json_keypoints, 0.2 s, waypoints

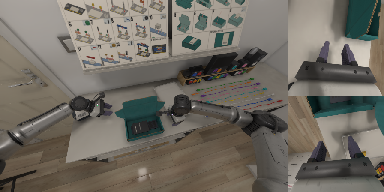R 417 -248 103, 0 1 -100, 100 5 0, 62. L 562 128 123, 0 -71 -71, -100 0 0, 38. Base. Head -14 54. Camera 231 -18 671, 57 -14 -81, -24 -97 0
{"right": {"points": [416.9, -248.3, 223.0, 375.6, -249.6, 103.0, 457.8, -245.6, 102.9]}, "left": {"points": [562.6, 212.8, 207.5, 533.2, 128.0, 122.8, 590.8, 127.8, 122.7]}, "base": [0.0, 0.0, 0.000], "head": [-0.243, 0.944]}

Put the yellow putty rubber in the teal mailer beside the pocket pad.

{"right": {"points": [412.6, -303.9, 223.8, 371.3, -305.8, 103.9, 453.4, -300.4, 103.7]}, "left": {"points": [562.3, 213.1, 207.2, 532.9, 128.4, 122.4, 590.5, 128.1, 122.3]}, "base": [0.0, 0.1, 0.000]}
